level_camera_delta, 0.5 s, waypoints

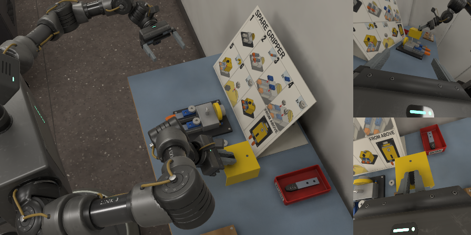R 110 1074 551, 73 65 22, 29 0 -96, 13. L -81 1069 985, 51 12 -85, -85 -5 -52, 110. Base. Camera 1190, -4 84 55, 100 5 0

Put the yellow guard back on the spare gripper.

R456418574500500500487 L499500500 B500500500
